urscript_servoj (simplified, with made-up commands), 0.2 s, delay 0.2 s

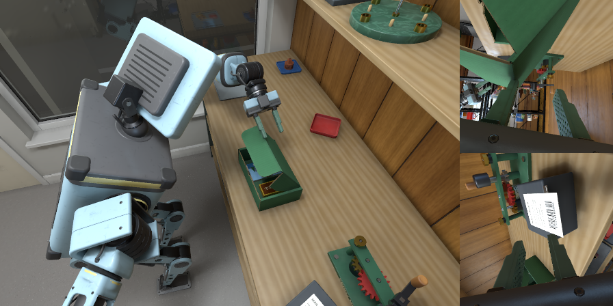R joints 131 125 -86 117 -56 52 -129, 374 -550 143, 79 32 -53, -49 -19 -85, 31. L joints 126 31 -72 97 -71 55 -27, 547 -28 213, 12 -82 -56, 99 5 14, 46. Torso joints 297. Base. Camera 286 -560 816, 13 62 -77, 97 -26 -4
right: servoj([2.2860, 2.1790, -1.4927, 2.0335, -0.9769, 0.9002, -2.2496])
right: rq_move(184)
left: servoj([2.1912, 0.5372, -1.2547, 1.6896, -1.2405, 0.9518, -0.4747])
left: rq_move(148)
set_torso([0.297])
set_base([0.000, 0.000, 0.0000])

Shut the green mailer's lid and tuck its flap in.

right: servoj([2.2899, 2.1858, -1.4964, 2.0334, -0.9761, 0.8982, -2.2664])
left: servoj([2.2290, 0.6002, -1.3677, 1.9634, -1.5466, 0.8616, -0.2602])
left: rq_move(149)
set_base([0.000, 0.000, 0.0003])
